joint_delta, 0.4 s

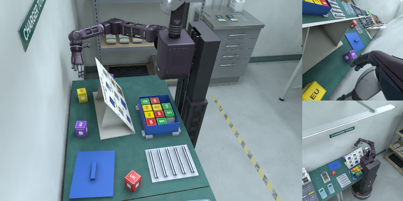R joints 85 43 -86 75 121 -69 -78, 552 -136 218, 16 6 -98, -18 98 3, 66, tips 13 0 105, 20 79 106, 5 79 106, -8 34 55, -18 33 50. Torso joints 703. Base. Camera 424 1055 998, -19 -74 -65, -98 21 6

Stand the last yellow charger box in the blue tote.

R408484500439485550415501t500500500i500500500m500500500r500500500l500500500 B500500500
